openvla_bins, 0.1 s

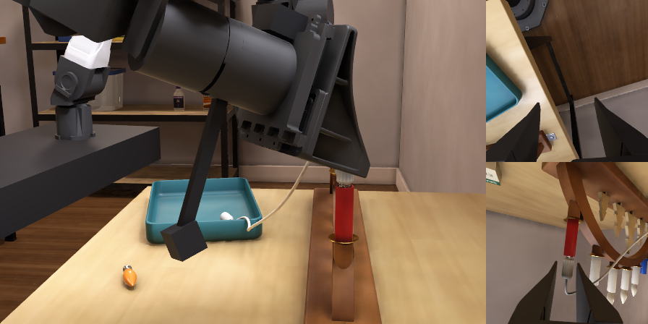R 84 2 496, 83 24 50, -47 -17 86, 27. L 15 -55 986, 8 97 23, 35 -24 90, 75. Camera 257, -1 -97 -23

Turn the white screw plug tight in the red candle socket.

128 129 127 123 104 129 91 128 128 128 128 128 128 255
